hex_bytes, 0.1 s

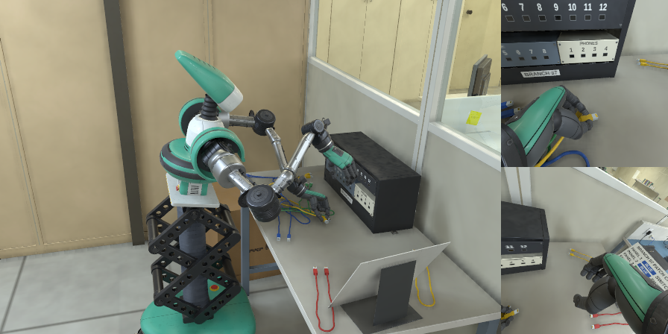R 332 726 1524, 9 98 18, 90 0 -44, 40, tips 15 19 124, 21 74 125, 4 74 125, -13 75 122, -28 77 109. L 308 993 1696, 27 81 -52, -91 4 -42, 1, tips 16 -35 124, 16 -58 125, 7 -45 63, -10 -41 57, -21 -40 52. Base. Camera 1776, 0 41 91, 100 0 0

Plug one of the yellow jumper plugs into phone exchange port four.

8008008008008008009598008008008008008008008008008008008008008008008037A37CF87E816757FFF8008008008008008008008008007FE7EF7F87FA7F47F6800800800
